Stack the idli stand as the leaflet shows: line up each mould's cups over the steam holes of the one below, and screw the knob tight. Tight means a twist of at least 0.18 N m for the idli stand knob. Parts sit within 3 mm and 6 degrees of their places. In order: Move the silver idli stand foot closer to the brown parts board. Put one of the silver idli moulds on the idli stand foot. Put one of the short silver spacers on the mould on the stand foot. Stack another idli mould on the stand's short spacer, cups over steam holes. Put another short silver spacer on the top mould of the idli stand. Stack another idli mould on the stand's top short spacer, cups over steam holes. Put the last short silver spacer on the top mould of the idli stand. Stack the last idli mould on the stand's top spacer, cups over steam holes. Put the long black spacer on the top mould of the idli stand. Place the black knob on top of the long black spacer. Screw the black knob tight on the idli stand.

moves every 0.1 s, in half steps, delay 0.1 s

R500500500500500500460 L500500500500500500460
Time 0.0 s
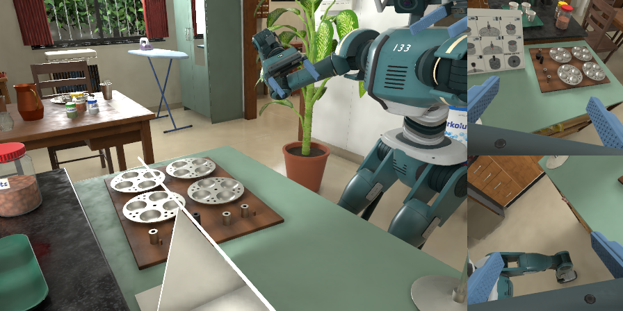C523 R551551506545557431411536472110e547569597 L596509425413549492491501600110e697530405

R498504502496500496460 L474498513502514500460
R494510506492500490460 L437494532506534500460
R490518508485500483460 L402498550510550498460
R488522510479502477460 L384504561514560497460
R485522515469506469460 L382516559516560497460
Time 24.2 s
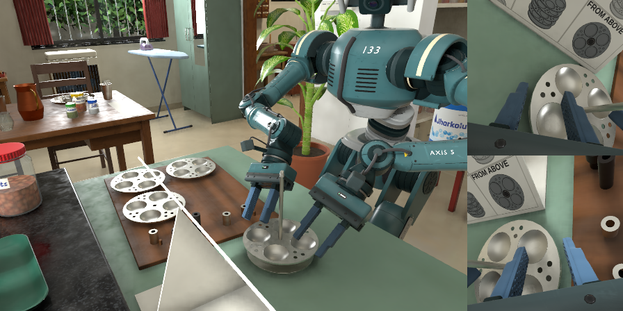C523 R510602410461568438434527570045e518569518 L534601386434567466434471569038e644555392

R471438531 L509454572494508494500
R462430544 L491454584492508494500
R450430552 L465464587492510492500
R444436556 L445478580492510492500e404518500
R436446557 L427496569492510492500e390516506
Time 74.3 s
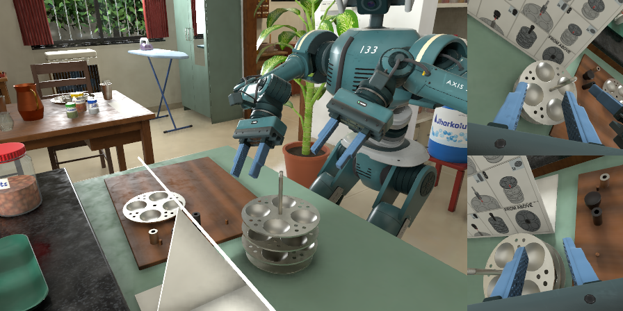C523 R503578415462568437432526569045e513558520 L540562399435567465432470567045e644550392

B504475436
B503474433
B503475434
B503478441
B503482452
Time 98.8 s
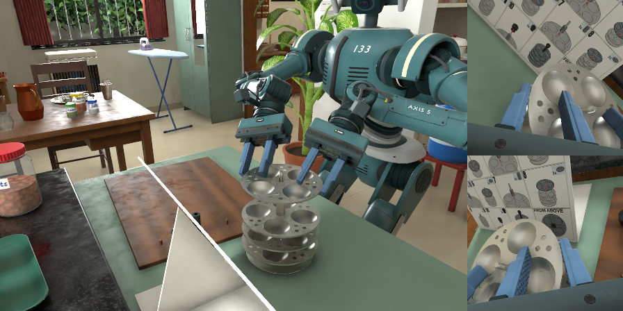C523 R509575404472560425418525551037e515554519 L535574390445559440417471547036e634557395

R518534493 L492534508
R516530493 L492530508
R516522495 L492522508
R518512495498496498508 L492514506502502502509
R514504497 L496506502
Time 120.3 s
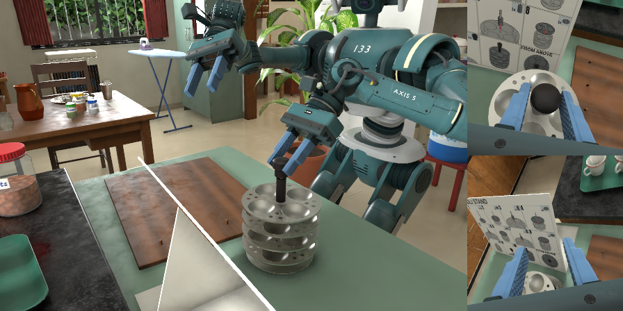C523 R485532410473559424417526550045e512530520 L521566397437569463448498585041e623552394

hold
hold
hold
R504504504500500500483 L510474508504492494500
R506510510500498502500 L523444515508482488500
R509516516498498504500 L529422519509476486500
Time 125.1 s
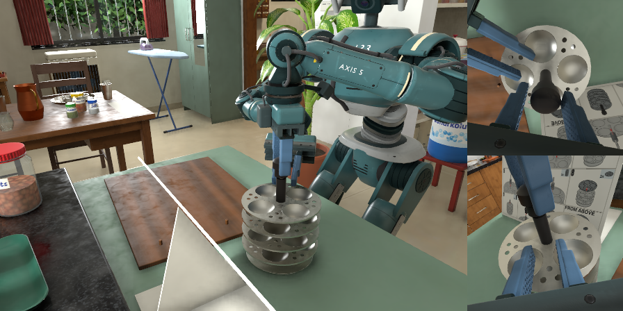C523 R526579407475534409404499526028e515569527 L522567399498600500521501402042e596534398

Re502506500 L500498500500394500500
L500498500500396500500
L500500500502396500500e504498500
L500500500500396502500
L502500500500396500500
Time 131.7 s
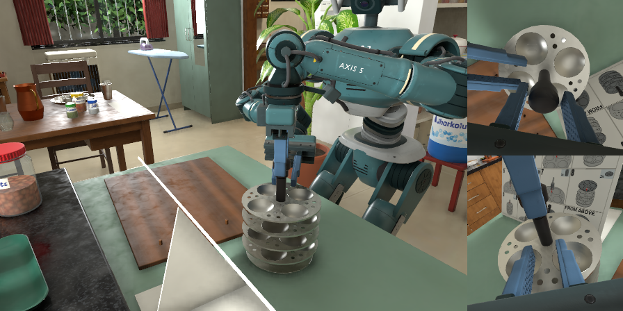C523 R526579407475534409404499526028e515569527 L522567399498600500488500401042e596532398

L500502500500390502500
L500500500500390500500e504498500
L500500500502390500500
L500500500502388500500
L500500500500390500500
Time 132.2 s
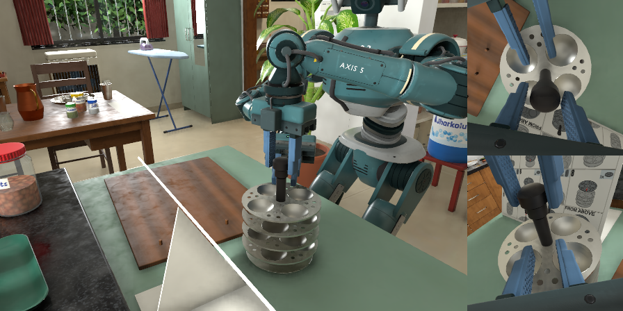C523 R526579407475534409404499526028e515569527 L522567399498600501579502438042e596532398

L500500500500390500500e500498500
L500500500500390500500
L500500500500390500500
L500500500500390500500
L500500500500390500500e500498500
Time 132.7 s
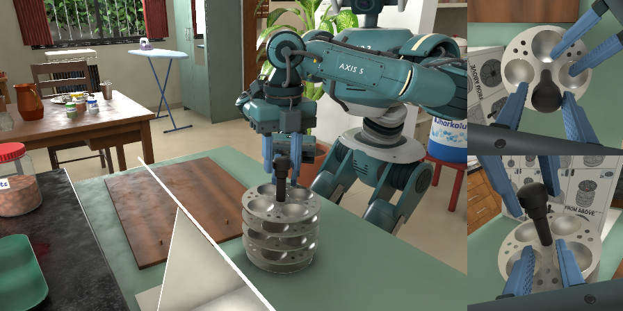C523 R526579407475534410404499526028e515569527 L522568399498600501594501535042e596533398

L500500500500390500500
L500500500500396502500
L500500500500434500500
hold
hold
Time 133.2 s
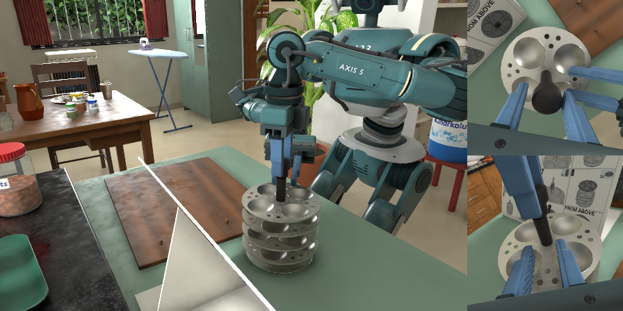C523 R526579407475534409404499526028e515569527 L522567399498600501540500592042e596533398

L500500500500500502460
L500500500500500502460
L502500500500500500461
hold
L500502498500508498500
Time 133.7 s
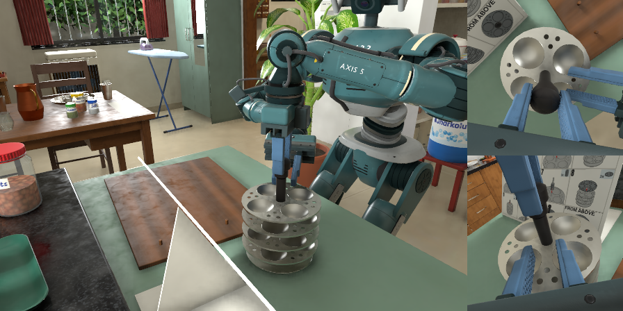C523 R526579407475534409404499526028e516569527 L522567399498600500540501592032e596533398

L500502498500546498500
L500502500500586500500e498496500
L500502502500606500500
L498502500500610498500
L498502500500610498500e498494500
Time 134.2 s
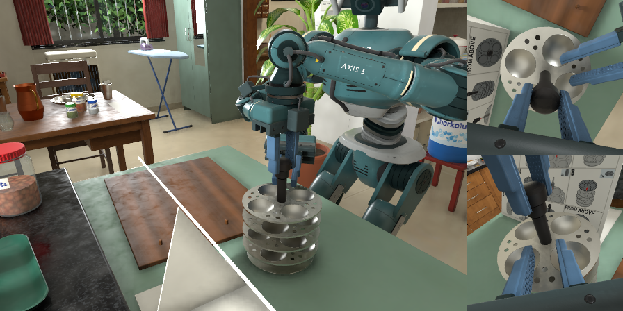C523 R526579407475534410404499526028e515570527 L522567399497600500586502551032e597533398

Re500496502 L500502500500610500500
L500502502500612500500e500496500
L500502502500610498500
L500502502498610498500
L500502502498610500500
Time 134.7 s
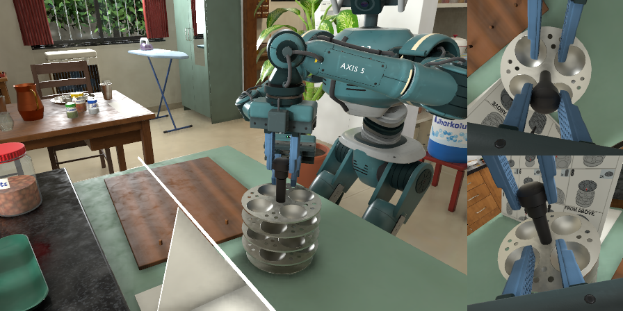C523 R526579407475534409404499527028e515569527 L522567399498600501588502453032e597532398

L500502502500610500500
L500502500500612498500e502492500
L500502500498610498500
L502502500498610500500
L500502500498610500500
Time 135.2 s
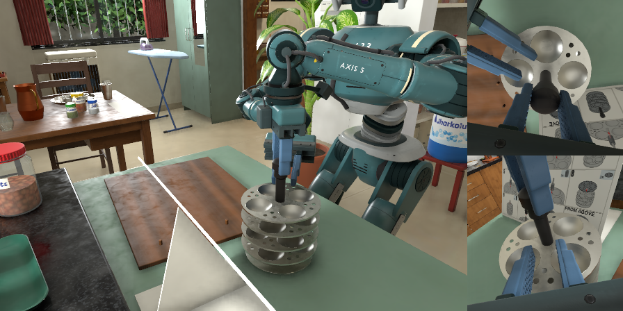C523 R526579407475534409404499526028e516568527 L522567399498600501506501400032e597532398

L500502500498610500500
L500502500498610500500
L502502500498612500500
L500502500498612500500e504494500
L500502500498610500500
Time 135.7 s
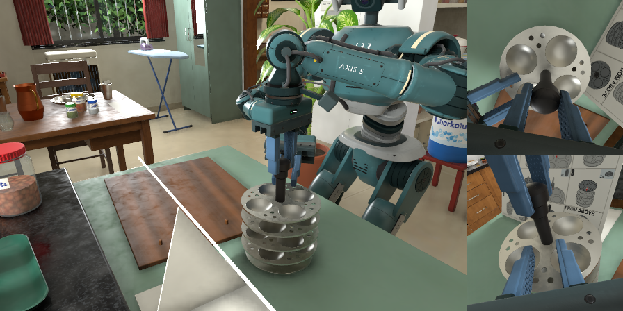C523 R526579407475534409404499526028e516568527 L522568399498600501418499443032e596533398

L500502500500610500500
L502502500500610502500
L502502500500610502500
L500502500500610500500e502496500
L500502500500610500500
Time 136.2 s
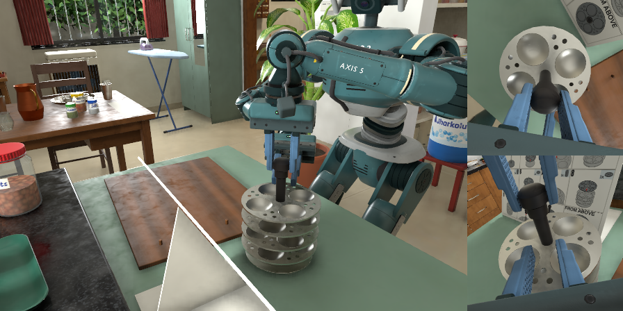C523 R526579407475534409404499526028e515569527 L522568399498600501408498540032e596532398

L502502498500610502500
L502502498500610502500
L500502498500602500500e502496500
L500502498500566500500
hold
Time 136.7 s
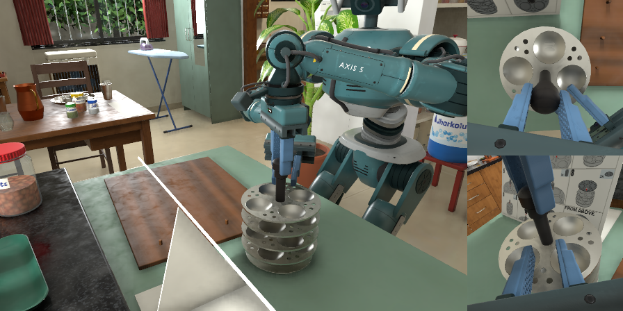C523 R526579407475534410404499527028e515569527 L522568399498600500481500598032e596532398

hold
hold
L502502498500500500514
L502502498500500500510
L500500500
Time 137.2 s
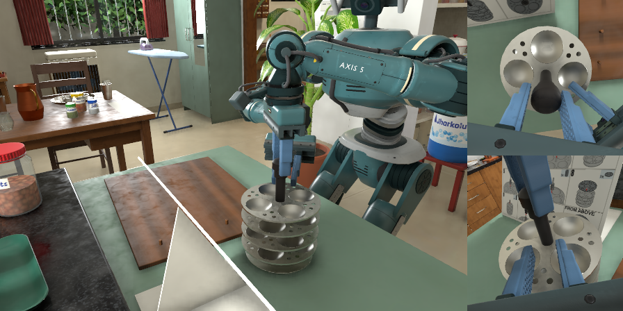C523 R526579407475534409404499526028e515570527 L522568399498600500485500599041e597531398

hold
L498500502500492500500
L500500500500454500500
L500500500500414500500
L500500500500394502500
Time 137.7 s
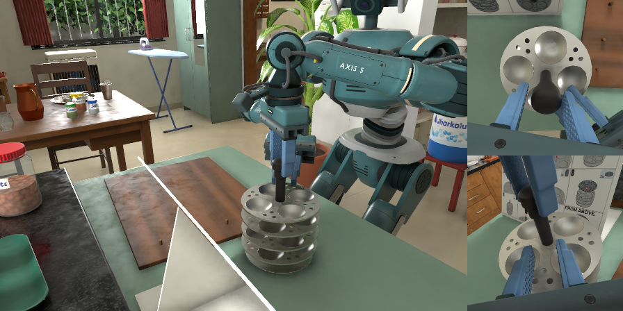C523 R526579407475534409404499526028e515570527 L522568399498600500463499593042e597532398

L500500500500390502500e504498498
L500500500500390500500
L500500500500390500500
L500502500502388500500
L500500500502388500500e502496500
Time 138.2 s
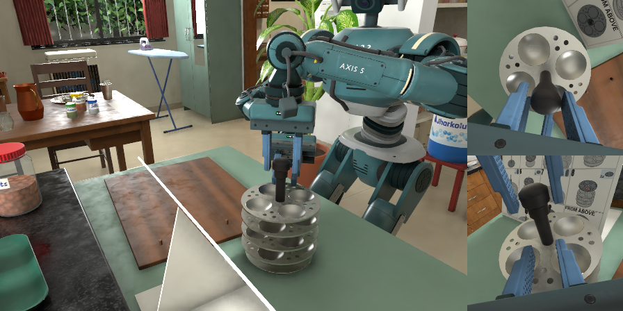C523 R526579407475534409404499526028e515569527 L522568399498600500402498517042e597532398

L500500500500390500500
L500498500500390500500
L500500500500388500500
L500500500500388500500
L500500500500390500500e502496500
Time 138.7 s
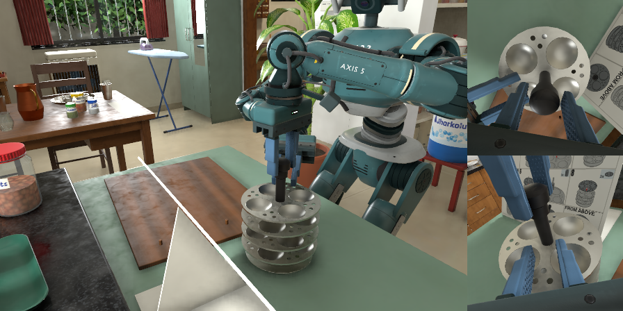C523 R526579407475534409404499526028e515569527 L522568399498600500435499424042e597532398

L500500500500390500500
L500500500500390500500
L500500500502390500500
L500500500502388500500
L500500500500388500500e502498500
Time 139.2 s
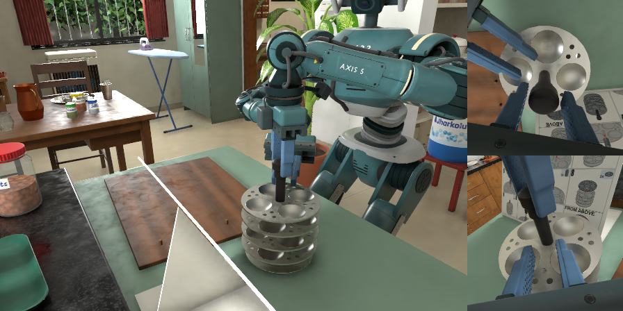C523 R526579407475534409404499526028e515569527 L522568399498600501531501405042e597533398

L500500500500390500500
L500498500500390500500
L500500500500390500500
L500502500500390500500e498500500
L500500500500388500500
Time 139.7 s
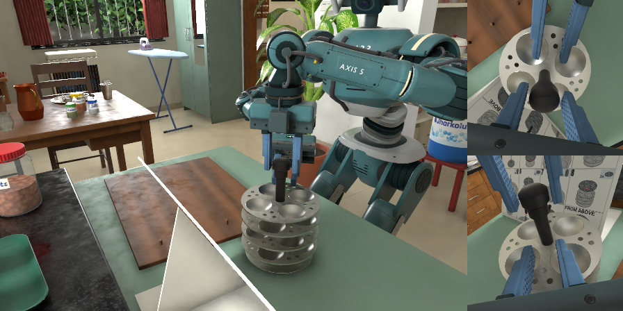C523 R526579407475534409404499526028e515569527 L522568399498600500597502477042e596533398

L500498500500388500500
L500500500500390500500e502498500
L500502500500390500500
L500500500500390502500
L500500500500396502500
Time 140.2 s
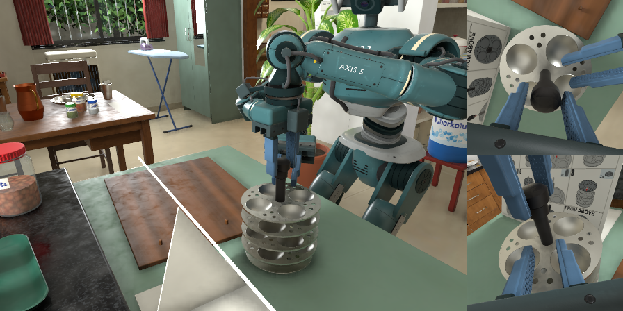C523 R526579407475534409404499526028e515569527 L522568399498600501570501572042e596533398

L500500500500434500500
hold
hold
L500500500500500500460
L500500500500500500460
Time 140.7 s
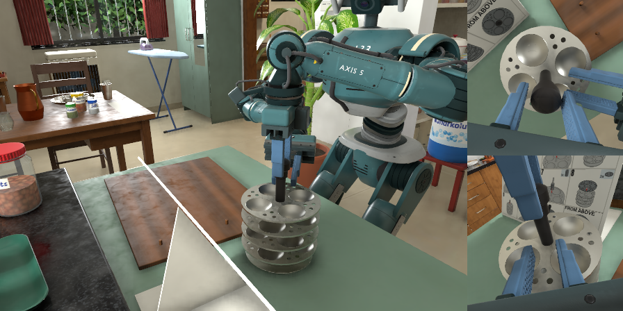C523 R526579407475534409404499526028e515569527 L522568399498600501537500593042e596534398

L500500500500500500460
L500500500500500500466
L500500498500508500500
L500500498500546500500
L500500498500586500500e500494500
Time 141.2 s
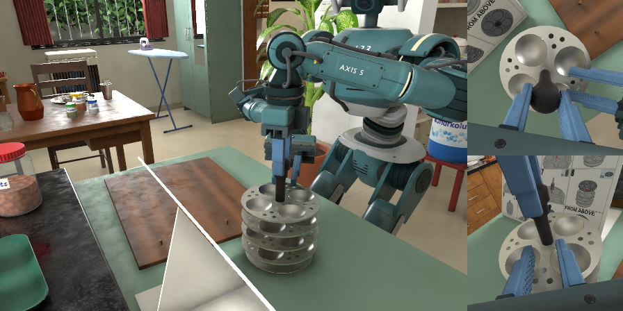C523 R526579407475534409404499526028e515569527 L522568399498600500542501591032e596534398

L500500500500606500500
L500500500500610500500
L500500500500612500500e498498500
L500500500500612500500
L500500500500610500500
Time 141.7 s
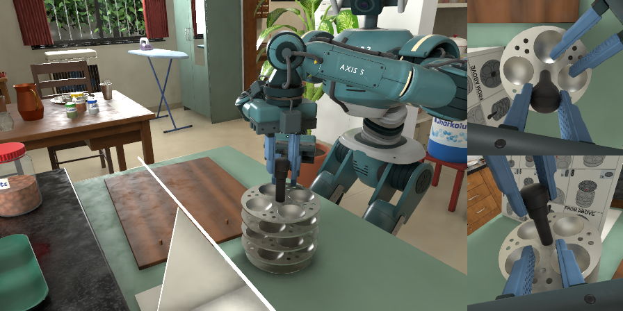C523 R526579407475534409404499526028e515569527 L522568399498600501599502515032e596533398

L500500500500610500500e498496500
L502500500498612500500
L502500500498612500500
L502500500500610500500
L500500500498610500500e498496500
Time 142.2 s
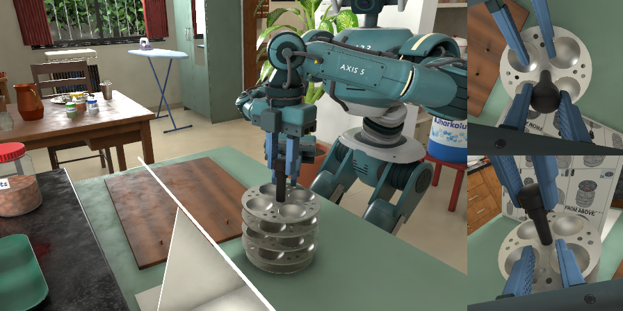C523 R526579407475534409404499526028e515569527 L522568399498600501564502423032e597533398

L500500500498612500500
L500500500498612500500
L500500500498610500500e500496500
L502500498498610500500
L502500498498610500500
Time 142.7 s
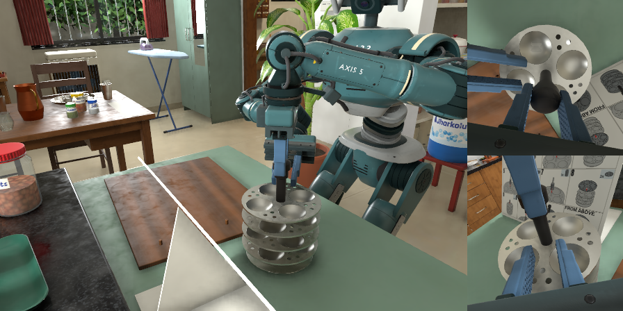C523 R526579407475534409404499526028e515569527 L522568399498600501467500406032e596532398

L500500500498612500500
L500500500500612502500e504496498
Re500502502 L500500500500610502500
L500500500500610502500e500496500
L498500500500612502500
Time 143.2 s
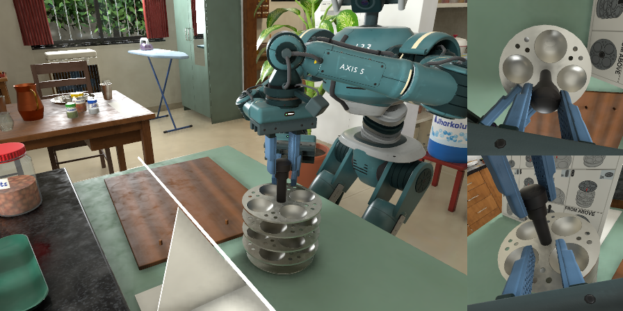C523 R526580407475534409404499526028e516569527 L522568399499600501402499479032e597532398

L498500500500612502500
L498500500500610502500
L498500500500610502500e504494498
L498500500500612502500
L498500500500612502500
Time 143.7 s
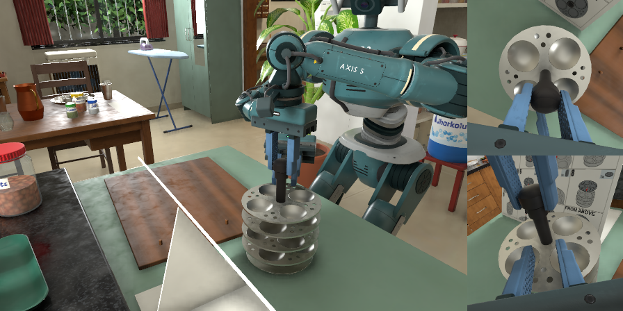C523 R526579406475534409404499526028e515569527 L522568399499600500432499573032e597532398

L500500500500604500500
L498500502500566500500
hold
hold
hold
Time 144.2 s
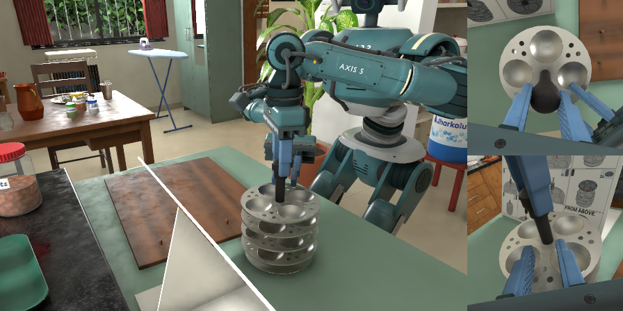C523 R526579407475534409404499526028e516569527 L522568399498600500485500599032e596532398

L500500500502500500514
L500500500502500500510
L500500500500500500500
hold
L502500500500476500500
L502500500500432500500e502496500
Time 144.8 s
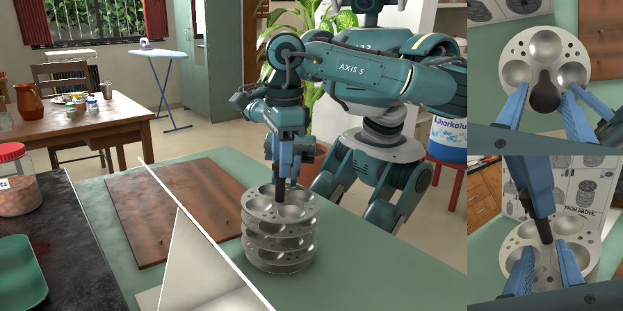C523 R526579407475534409404499526028e516569527 L522568399498600501485499599042e596532398

L500500500500400500500
L500500500500390500500
L500500500500390500500
L500500500500390500500e500498500
L500500500500388500500
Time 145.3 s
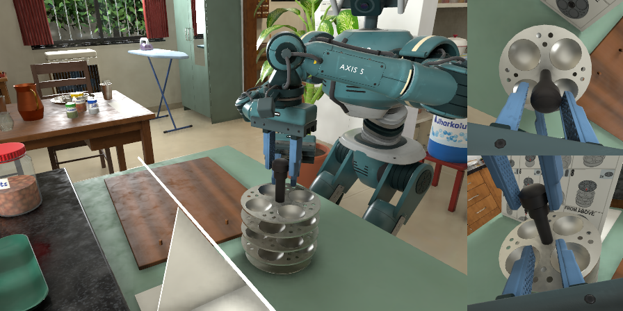C523 R526579407475534410404499527028e515570527 L522568399498600501417498555042e597532398

L500500500500388500500
L500500500500390500500
L500500500500390500500e498498500
L500500500500388500500
L500500500500388500500
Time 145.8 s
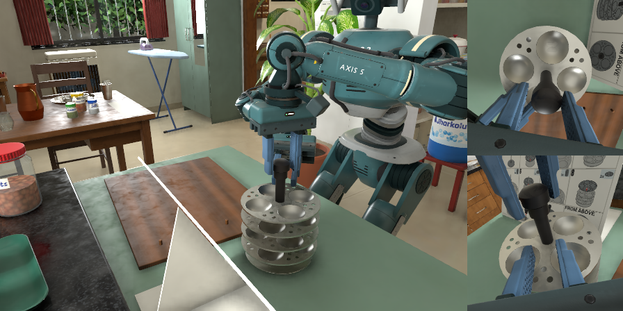C523 R526579407475534409404499526028e515570527 L522568399498600501410499457042e597532398

L500500500500390500500e498500500
L500500500500390500500
L500500500500390500500
L500502500500390500500e500498500
L500500500500388500500
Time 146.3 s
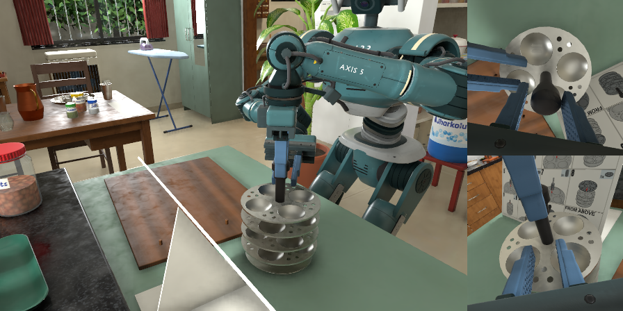C523 R526579407475534409404499526028e515569527 L522568399498600500490500401042e596533398

L500498500500388502500
L500500500500390502500
L500500500500390500500e502496500
L500500500502390500500
L500500500502390500500
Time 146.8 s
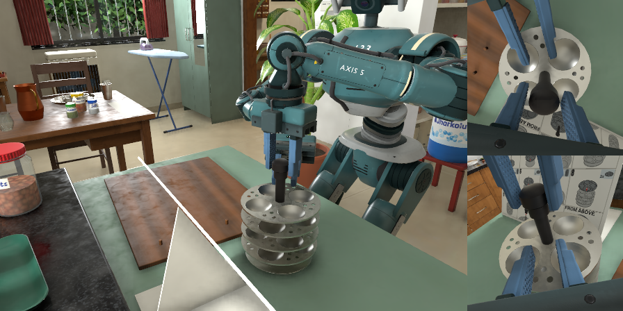C523 R526579407475534409404499526028e516569527 L522568399498600500580502440042e597533398

L500502500500388500500
L500500500500388500500
L500500500500390500500e502496500
L500500500500390500500
L500498500500390500500
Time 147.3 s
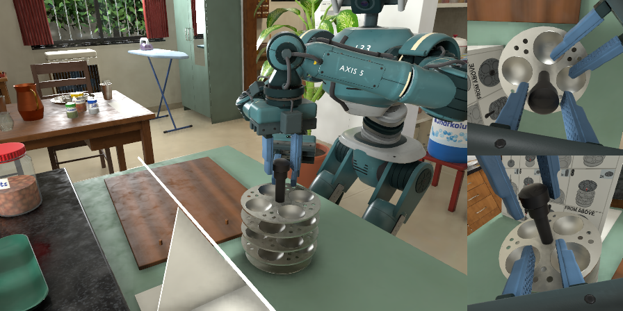C523 R526579407475534410404499526028e516569527 L522568399498600501593501537042e596533398

L500500500500390500500
L500500500500414500500
L500500500500456500500
hold
hold
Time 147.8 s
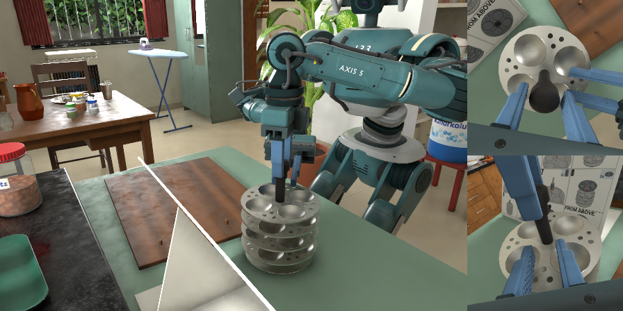C523 R526579407475534409404499526028e515569527 L522568399498600501537500593042e596534398

L500500500500502500460
L500500500500502500460
L500500500500500500462
hold
L500500502500524500500
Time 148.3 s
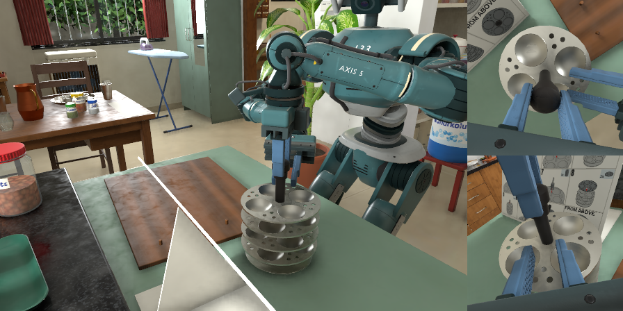C523 R526579407475534409404499526028e515569527 L522568399498600501537500593032e596534398

L500500502500568500500e502496500
L500500502500600500500
L500500500500610500500
L500500500500612500500e502496500
L500500500500610500500
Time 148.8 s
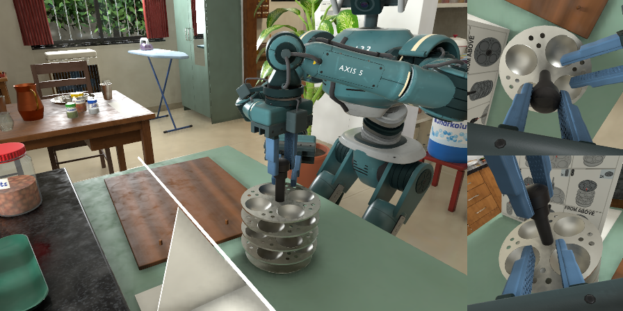C523 R526579407475534410404499527028e515570527 L522568399498600501585501553032e596533398

L502500500500610500500
L502500500500612500500
L502500500500612500500e506494498
L500500498500610500500
L500500498500610500500
